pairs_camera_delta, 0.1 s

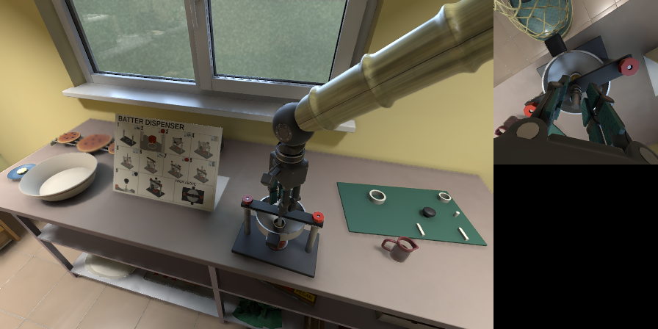R 95 98 617, 0 78 63, -48 -55 68, 33. Base. Camera 663, 0 -78 -63

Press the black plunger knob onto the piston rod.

position x=+0 y=-11 z=-9 | base forward=+0 left=+0 turn_left=+0.0
